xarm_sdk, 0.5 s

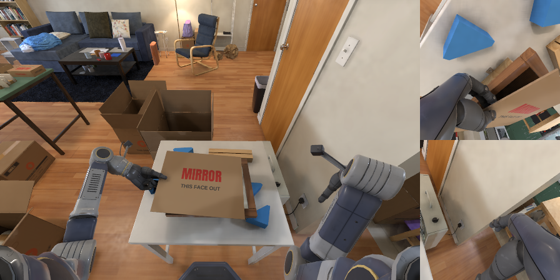R 351 -390 238, 0 0 -100, 59 -81 0, 96, tips 15 -12 123, 23 106 124, 6 106 125, -10 40 67, -22 39 60. L 444 182 149, -15 -99 4, 0 4 100, 0, tips 11 -41 123, 24 -52 124, 7 -54 125, -10 -43 56, -22 -42 51. Base. Head 0 46. Camera 114 0 707, 70 0 -72, 0 -100 0
right.set_servo_cartesian([351.2, -390.2, 237.7, 179.9, 0.1, 36.1])
right.set_gripper_position(850)
right.move_thumb(15.1, -12.3, 123.0)
right.move_index(23.3, 105.6, 124.3)
right.move_middle(5.9, 106.2, 125.3)
right.move_ring(-9.7, 39.8, 66.6)
right.move_little(-21.6, 39.3, 59.7)
left.set_servo_cartesian([444.0, 182.0, 148.6, 87.8, -0.5, -8.7])
left.set_gripper_position(0)
left.move_thumb(11.3, -41.0, 123.3)
left.move_index(24.3, -52.2, 124.5)
left.move_middle(6.7, -53.6, 124.8)
left.move_ring(-10.2, -42.7, 55.9)
left.move_little(-21.8, -41.7, 51.3)
base.move(0.0, 0.0, 0.0)
head.move(0.0, 45.8)

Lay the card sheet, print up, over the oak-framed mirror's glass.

right.set_servo_cartesian([348.4, -378.3, 229.2, 179.8, 2.9, 53.3])
right.move_thumb(15.2, -9.0, 124.3)
right.move_index(23.3, 102.3, 125.6)
right.move_middle(5.9, 102.6, 125.6)
right.move_ring(-9.7, 39.8, 65.6)
right.move_little(-20.6, 39.3, 59.7)
left.set_servo_cartesian([447.5, 181.8, 119.0, 89.2, -0.2, -6.6])
left.move_thumb(16.3, -68.0, 110.3)
left.move_index(22.0, -44.3, 121.0)
left.move_middle(5.1, -39.8, 117.2)
left.move_ring(-10.5, -42.2, 56.2)
left.move_little(-21.1, -40.8, 52.1)
base.move(-0.1, 0.1, 0.0)
